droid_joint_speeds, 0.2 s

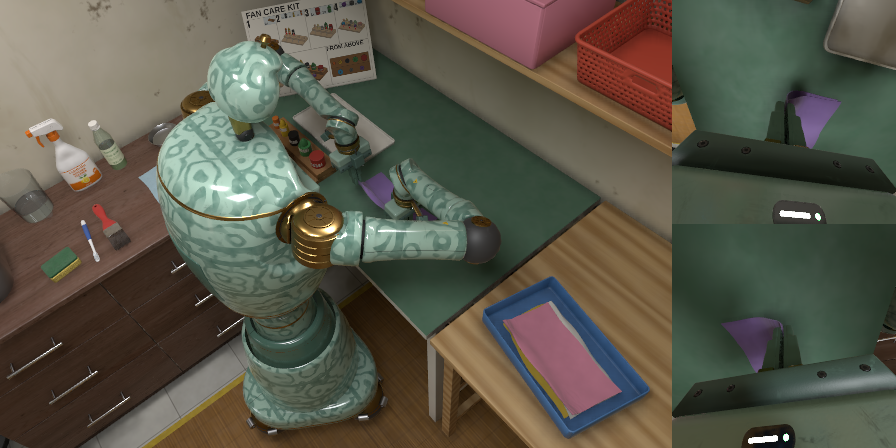R joints 85 40 -104 120 -135 84 -29, 378 -123 50, 1 10 -99, -100 1 -1, 2. L joints 89 35 -108 118 -131 79 -26, 381 99 50, 0 -12 -99, 100 -1 0, 2. Torso joints 303. Base. Camera -168 -833 1237, 27 56 -79, 80 -59 -14

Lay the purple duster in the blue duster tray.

[0.29, 0.03, 0.19, -0.12, 0.43, 0.15, -0.35, 1.00, 0.25, 0.06, 0.19, -0.08, 0.36, 0.10, -0.29, 0.99, 0.000, 0.000, 0.000, 0.00]
